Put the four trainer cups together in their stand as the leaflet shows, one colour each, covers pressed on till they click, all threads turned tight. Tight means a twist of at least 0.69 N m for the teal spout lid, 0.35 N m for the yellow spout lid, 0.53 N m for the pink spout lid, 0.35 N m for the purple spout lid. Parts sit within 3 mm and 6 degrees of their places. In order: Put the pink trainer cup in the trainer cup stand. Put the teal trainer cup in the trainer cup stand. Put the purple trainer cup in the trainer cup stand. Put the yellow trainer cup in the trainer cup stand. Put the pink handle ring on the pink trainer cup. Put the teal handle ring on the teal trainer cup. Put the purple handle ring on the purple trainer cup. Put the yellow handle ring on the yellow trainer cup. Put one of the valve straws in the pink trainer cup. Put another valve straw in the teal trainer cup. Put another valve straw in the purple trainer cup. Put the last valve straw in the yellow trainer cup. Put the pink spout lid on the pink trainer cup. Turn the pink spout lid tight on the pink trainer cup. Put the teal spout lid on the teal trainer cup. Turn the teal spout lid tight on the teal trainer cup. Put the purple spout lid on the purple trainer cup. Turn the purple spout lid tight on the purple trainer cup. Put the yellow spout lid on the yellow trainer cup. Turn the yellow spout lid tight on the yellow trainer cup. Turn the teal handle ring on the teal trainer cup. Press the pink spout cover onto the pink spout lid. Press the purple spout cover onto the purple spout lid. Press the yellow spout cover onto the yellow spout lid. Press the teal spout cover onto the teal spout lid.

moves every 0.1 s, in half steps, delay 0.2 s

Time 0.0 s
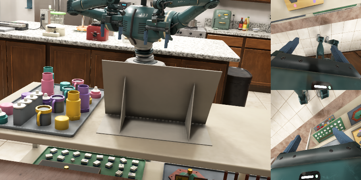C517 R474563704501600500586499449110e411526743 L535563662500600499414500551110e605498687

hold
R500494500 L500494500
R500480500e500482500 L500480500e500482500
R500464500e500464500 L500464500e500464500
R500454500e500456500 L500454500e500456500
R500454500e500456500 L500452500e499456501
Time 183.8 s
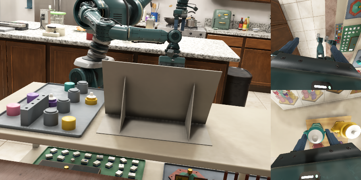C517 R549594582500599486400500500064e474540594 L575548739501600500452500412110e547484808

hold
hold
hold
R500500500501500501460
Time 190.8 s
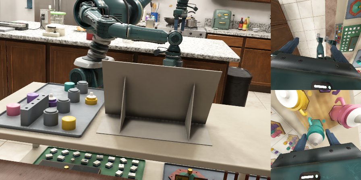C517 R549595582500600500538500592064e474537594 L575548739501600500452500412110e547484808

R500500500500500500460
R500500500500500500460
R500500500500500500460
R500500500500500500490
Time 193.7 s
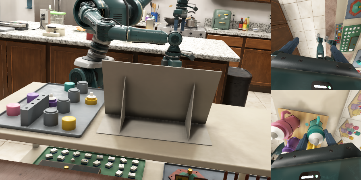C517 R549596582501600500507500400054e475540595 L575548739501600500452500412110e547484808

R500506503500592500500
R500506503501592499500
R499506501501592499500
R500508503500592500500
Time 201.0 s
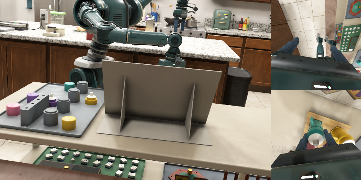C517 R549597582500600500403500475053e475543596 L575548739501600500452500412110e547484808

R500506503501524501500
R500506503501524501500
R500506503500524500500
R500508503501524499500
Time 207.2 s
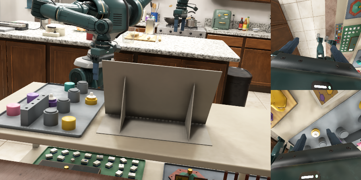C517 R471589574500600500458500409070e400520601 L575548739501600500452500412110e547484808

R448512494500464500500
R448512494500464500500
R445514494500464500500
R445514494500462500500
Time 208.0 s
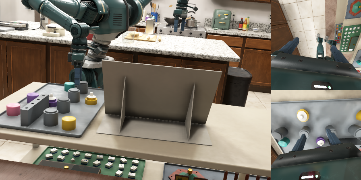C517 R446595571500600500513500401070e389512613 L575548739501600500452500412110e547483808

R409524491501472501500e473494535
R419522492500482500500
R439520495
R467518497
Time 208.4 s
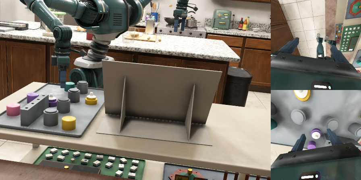C517 R428600569500600500535500406073e383510620 L575548739501600500452500412110e547484808

R491514497
R500508500
hold
hold
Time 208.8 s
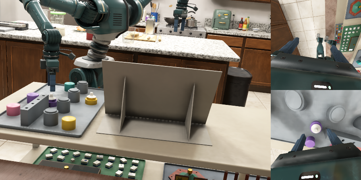C517 R422604569500600500536500407073e383510620 L575548739501600500452500412110e547483808

hold
R501512499500492500500
R499524499500484500500
R499528499501480501500
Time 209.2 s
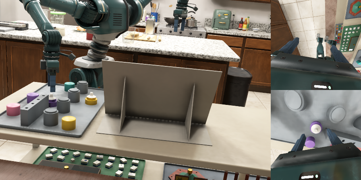C517 R422605569500600500539499408073e383510620 L575548739501600500452500412110e547483808

R500526500500478500500
R500524500500476500500
R500526500500478500500
R500536500500486500500
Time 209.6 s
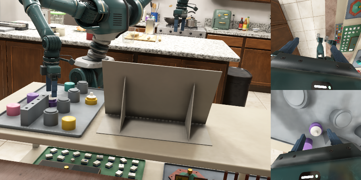C517 R422611568500600500554500416073e385512617 L575548739501600500452500412110e547483808

R500544500500494500500
R499538501500498500500
R500526500
R500512500
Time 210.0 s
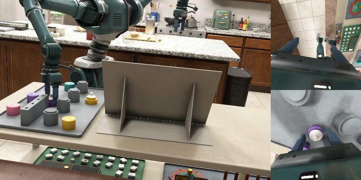C517 R422619569500600500559500420073e387514614 L575548739501600500452500412110e547483808

hold
hold
R500500500500500500460
R500500500500500500460
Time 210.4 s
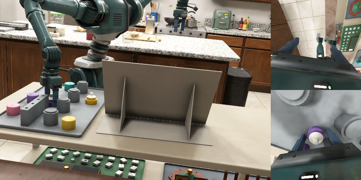C517 R422621569500600500559500420073e388515613 L575548739501600500452500412110e547483808

R500500500500500500460
R500500500500500500460
R500500500500500500490
R500500500500500500490
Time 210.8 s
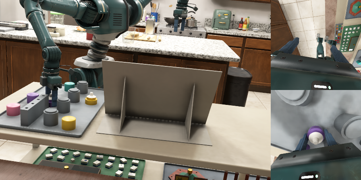C517 R422621569500600500559500420053e388515613 L575548739501600500452500412110e547483808

R500500500500500500490
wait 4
R500474500e488496516
R500446500e480486527
R500420500e475480535
R503406500
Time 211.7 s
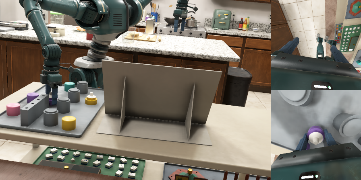C517 R422615569500600500559500420053e386513616 L575548739501600500452500412110e546484808

R516406507500498500500
R533414515500494500500
R557438524501484501500
R579462533503474500500e507506487
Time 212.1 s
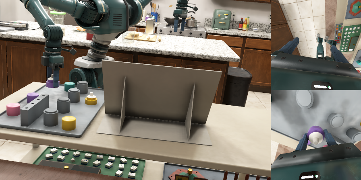C517 R425594570500600499561499421053e382508623 L575548739501600500452500412110e547484808

R583480535501468499500
R577490532500464500500
R573494533500464500500
R572494532500464500500
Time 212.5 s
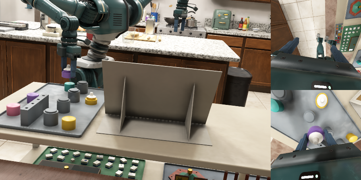C517 R443588577500600500578500437053e384509619 L575548739501600500452500412110e547484808

R570494531500464500500
R572494529500464500500
R572494529501464499500
R570494531501464499500
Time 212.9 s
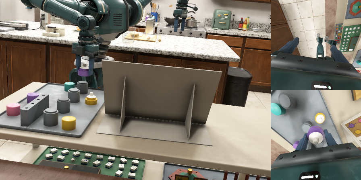C517 R458587584500600499592500461053e390513611 L575548739501600500452500412110e547484808

R570494531500464500500
R572494529500464500500
R572494529500464500500
R572494529500466500500
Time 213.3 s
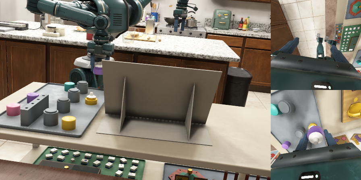C517 R474586591500600500599500489053e400520601 L575548739501600500452500412110e547484808

R572494532500466500500
R572494532500464500500
R572494529500464500500
R572494529501464499500
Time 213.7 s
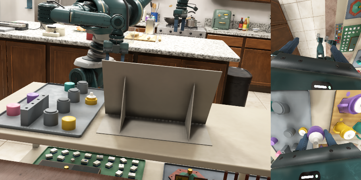C517 R490584598500600500599500516053e415529593 L575548739501600500452500412110e547484808

R576492531500464497500e583530482
R580492535499466499500e593528486
R587494539500472500500e604524492
R587498539500478500500
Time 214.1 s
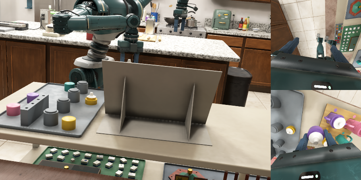C517 R507583605500600500591500542053e434537589 L575548739501600500452500412110e547483808

R570508531500486500500
R549516521
R524516509
R507512501
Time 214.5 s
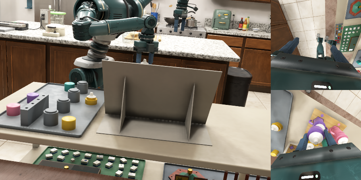C517 R523584612500600500585500552053e452541589 L575548739501600500452500412110e547484808

R500508500
hold
R500502500
R500502500
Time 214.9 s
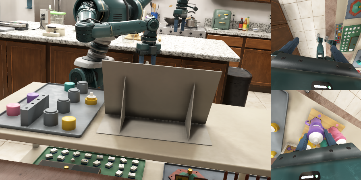C517 R524586613500600500586500552053e453542589 L575548739501600500452500412110e547484808

hold
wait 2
R499502501
R499504501
R500506500
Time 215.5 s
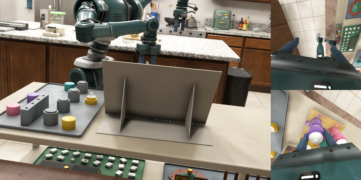C517 R524586613500600500586500552053e453542589 L575548739501600500452500412110e547484808

R500506500
R500508500
R500508500
R500508500
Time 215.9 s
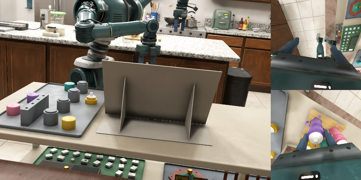C517 R524588613500600500586500552053e453543589 L575548739501600500452500412110e547484808

R500508500
R500508500
R500508500
R500508500
